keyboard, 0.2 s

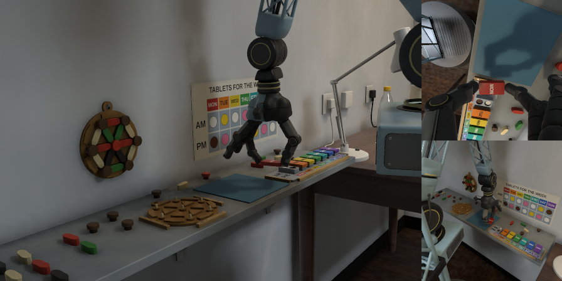R 153 270 1128, 3 100 6, -87 0 49, 54, tips 0 -40 176, 30 116 164, 0 38 178, -30 116 164. Camera 340, -1 19 98, 100 4 0

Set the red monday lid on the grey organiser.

> d26 f1 w28 e6 x15
